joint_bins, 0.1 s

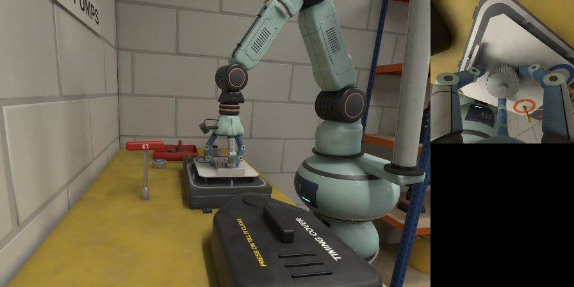R joints -10 17 123 -3 34 102, 382 63 953, -1 -1 -100, 1 -100 1, 67, tips 0 -41 146, 36 21 146, -37 21 146. Torso joints 296. Base. Camera 547 748 1161, -18 -96 -21, -98 17 5

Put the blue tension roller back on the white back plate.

128 128 128 128 128 128 127 128 128 128 128 128 128 128 128 128 128 128 128 128
